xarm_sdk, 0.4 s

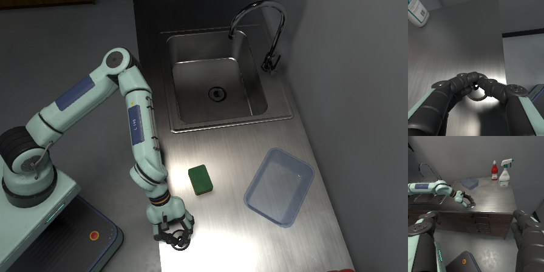R 482 -65 1277, 38 75 -54, 77 -58 -25, 152, tips 0 -92 177, 15 90 178, -15 90 178. L 606 306 950, 53 -24 -81, -62 -77 -18, 3, tips 0 14 175, 15 -2 175, -15 -20 178. Camera 704 198 1973, -21 40 -89, 82 57 6
right.set_servo_cartesian([482.0, -64.6, 1277.0, -155.2, -53.3, 32.7])
right.set_gripper_position(850)
right.move_thumb(0.0, -91.8, 176.7)
right.move_index(15.2, 90.1, 178.2)
right.move_middle(-15.2, 90.1, 178.2)
left.set_servo_cartesian([606.3, 305.9, 949.9, -167.7, -33.8, -45.8])
left.set_gripper_position(17)
left.move_thumb(0.0, 14.4, 175.4)
left.move_index(15.2, -2.2, 174.6)
left.move_middle(-15.2, -20.0, 177.9)

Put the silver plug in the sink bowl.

right.set_servo_cartesian([481.5, -64.7, 1277.4, -155.2, -53.3, 32.8])
left.set_servo_cartesian([582.5, 352.6, 997.1, -167.5, -33.9, -38.2])
left.set_gripper_position(0)
left.move_thumb(0.0, 6.9, 172.2)
left.move_index(15.2, -2.0, 174.1)
left.move_middle(-15.2, -9.9, 174.0)
